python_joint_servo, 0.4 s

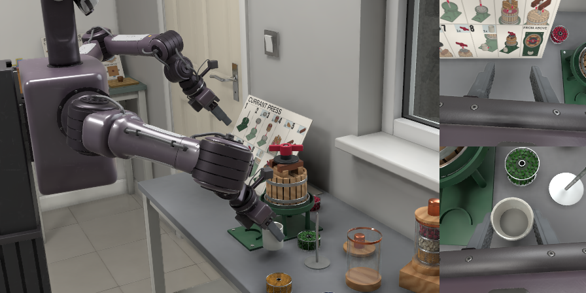R joints 80 53 -107 119 -40 -42 -55, 497 -141 66, 58 13 -81, 22 -98 0, 51. L joints 114 66 -102 128 -74 -20 -29, 514 240 266, 62 1 -79, 3 -100 0, 50. Torso joints 692. Base. Camera -62 -1411 769, 30 90 -32, 94 -34 -5
right.servo_j([1.401, 0.931, -1.869, 2.075, -0.699, -0.741, -0.963])
right.gripper.move(0.051)
left.servo_j([1.991, 1.144, -1.781, 2.227, -1.291, -0.349, -0.501])
left.gripper.move(0.050)
torso.move(0.692)
base.move(0.000, 0.000, 0.000)

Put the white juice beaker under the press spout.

right.servo_j([1.391, 0.813, -1.849, 2.163, -0.739, -0.762, -1.005])
right.gripper.move(0.041)
